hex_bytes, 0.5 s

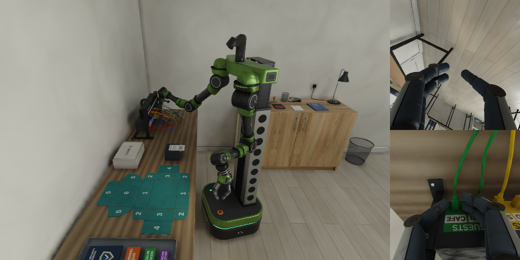R -370 840 2048, -24 97 -1, 4 0 -100, 24, tips 0 -20 145, 12 19 147, -12 21 147. L 145 957 956, -24 88 -41, 93 33 16, 22, tips 0 20 146, 12 -19 147, -12 -19 147. Base. Camera 1706, 0 46 89, 100 1 0

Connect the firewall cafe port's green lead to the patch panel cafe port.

8BA80961C8468068BBD20800800800800800800800800800800800800800800800D3A8008008008008008008008008007FC8037FD
